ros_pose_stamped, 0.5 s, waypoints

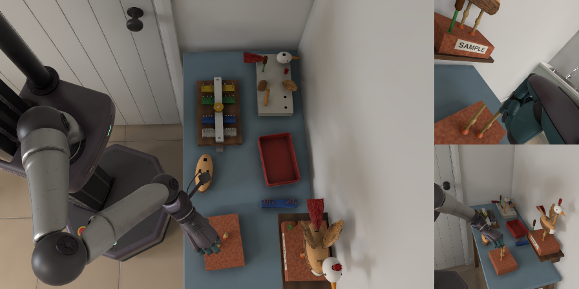R 531 -97 957, 35 -13 -93, 76 -53 37, 0, tips 21 44 80, 17 47 124, 6 44 75, -10 40 66, -22 39 60. Base. Camera 569 -197 2178, -10 29 -95, 95 32 0
pose: {position: {x: 0.5309, y: -0.0969, z: 0.9569}, orientation: {x: 0.867, y: 0.461, z: 0.128, w: 0.143}}
gripper: {position: 0.0000}
thumb: {thumb_x: 0.0210, thumb_y: 0.0439, thumb_z: 0.0802}
index: {index_x: 0.0174, index_y: 0.0471, index_z: 0.1242}
middle: {middle_x: 0.0059, middle_y: 0.0436, middle_z: 0.0747}
ring: {ring_x: -0.0102, ring_y: 0.0401, ring_z: 0.0660}
little: {little_x: -0.0221, little_y: 0.0388, little_z: 0.0597}
base: {forward: 0.0000, left: 0.0000, turn_left: 0.000}

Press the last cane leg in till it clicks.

pose: {position: {x: 0.5450, y: -0.0639, z: 0.9697}, orientation: {x: 0.867, y: 0.461, z: 0.125, w: 0.141}}
thumb: {thumb_x: 0.0219, thumb_y: 0.0440, thumb_z: 0.0802}
index: {index_x: 0.0176, index_y: 0.0476, index_z: 0.1247}
middle: {middle_x: 0.0060, middle_y: 0.0439, middle_z: 0.0744}
ring: {ring_x: -0.0102, ring_y: 0.0401, ring_z: 0.0659}
little: {little_x: -0.0222, little_y: 0.0381, little_z: 0.0600}
base: {forward: 0.0001, left: 0.0000, turn_left: 0.000}
